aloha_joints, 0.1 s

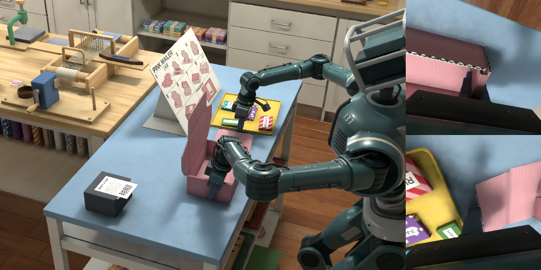R joints 71 55 -77 96 82 -79 41, 496 -265 21, 10 14 -98, 2 99 14, 0. L joints 94 34 -108 99 78 -68 68, 505 131 23, 23 -1 -97, 2 100 -1, 9. Torso joints 381. Base. Camera 195 1510 1199, 20 -81 -56, -97 -26 3
[1.638, 0.591, -1.883, 1.733, 1.367, -1.190, 1.182, 0.08, 1.245, 0.964, -1.352, 1.680, 1.428, -1.372, 0.717, 0.00, 0.381, 0.000, 0.000, 0.000]

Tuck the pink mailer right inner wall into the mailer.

[1.622, 0.590, -1.887, 1.723, 1.365, -1.174, 1.178, 0.07, 1.250, 0.965, -1.316, 1.693, 1.480, -1.360, 0.712, 0.15, 0.381, 0.000, 0.000, 0.000]
